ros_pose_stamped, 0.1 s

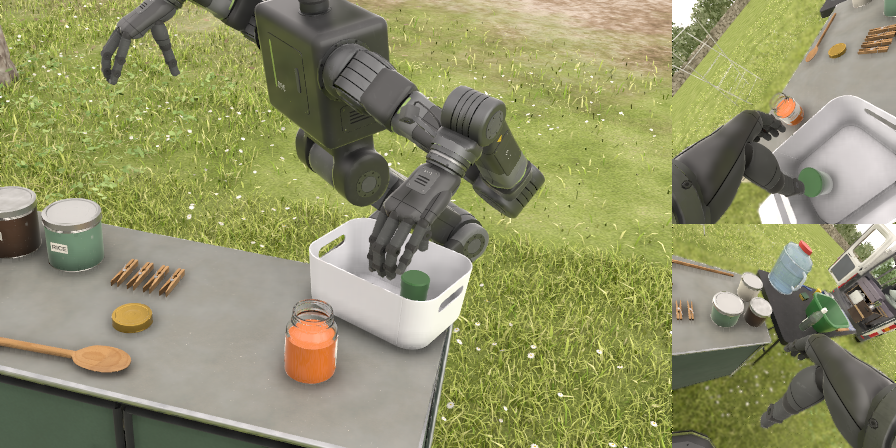R 434 41 238, 0 0 -100, 100 0 0, 96, tips 15 -12 123, 21 106 124, 4 106 125, -13 107 122, -28 104 102. L 255 635 137, 1 -1 -100, -97 -23 0, 82, tips 15 2 125, 21 -95 126, 4 -95 125, -12 -95 122, -28 -96 107. Camera 862 1426 732, -46 -74 -49, -86 50 6
right_pose: {position: {x: 0.4337, y: 0.0408, z: 0.2385}, orientation: {x: 0.707, y: 0.707, z: -0.001, w: 0.000}}
right_gripper: {position: 0.0960}
right_thumb: {thumb_x: 0.0149, thumb_y: -0.0120, thumb_z: 0.1231}
right_index: {index_x: 0.0211, index_y: 0.1056, index_z: 0.1242}
right_middle: {middle_x: 0.0039, middle_y: 0.1063, middle_z: 0.1253}
right_ring: {ring_x: -0.0126, ring_y: 0.1067, ring_z: 0.1216}
right_little: {little_x: -0.0282, little_y: 0.1043, little_z: 0.1022}
left_pose: {position: {x: 0.2545, y: 0.6346, z: 0.1367}, orientation: {x: 0.785, y: -0.620, z: 0.004, w: 0.000}}
left_gripper: {position: 0.0823}
left_thumb: {thumb_x: 0.0146, thumb_y: 0.0022, thumb_z: 0.1246}
left_index: {index_x: 0.0212, index_y: -0.0951, index_z: 0.1258}
left_middle: {middle_x: 0.0036, middle_y: -0.0952, middle_z: 0.1255}
left_ring: {ring_x: -0.0124, ring_y: -0.0954, ring_z: 0.1219}
left_little: {little_x: -0.0279, little_y: -0.0962, little_z: 0.1065}

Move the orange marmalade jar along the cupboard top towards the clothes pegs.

right_pose: {position: {x: 0.4344, y: 0.0410, z: 0.2382}, orientation: {x: 0.707, y: 0.707, z: 0.000, w: -0.001}}
left_pose: {position: {x: 0.3015, y: 0.6436, z: 0.1416}, orientation: {x: 0.790, y: -0.613, z: 0.001, w: -0.002}}
left_gripper: {position: 0.0827}
left_index: {index_x: 0.0211, index_y: -0.0955, index_z: 0.1258}
left_middle: {middle_x: 0.0036, middle_y: -0.0951, middle_z: 0.1254}
left_ring: {ring_x: -0.0124, ring_y: -0.0952, ring_z: 0.1218}
left_little: {little_x: -0.0278, little_y: -0.0963, little_z: 0.1066}
